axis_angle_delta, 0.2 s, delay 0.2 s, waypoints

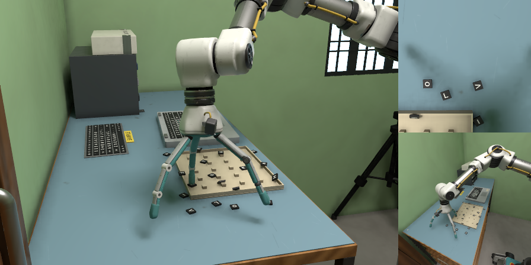R 650 60 24, 0 18 -98, 88 -47 -9, 175, tips 0 -124 183, 107 62 182, -107 62 182. Base. Camera 796 733 415, -19 -93 -33, -98 20 0

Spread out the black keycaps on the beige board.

position: -1.4 0.0 0.2; rotation: 0.79 0.36 0.50 1.1; thumb: 0.0 0.0 0.0; index: 0.0 0.0 0.0; middle: -0.1 0.1 0.0
base: 0.0 0.0 0.0
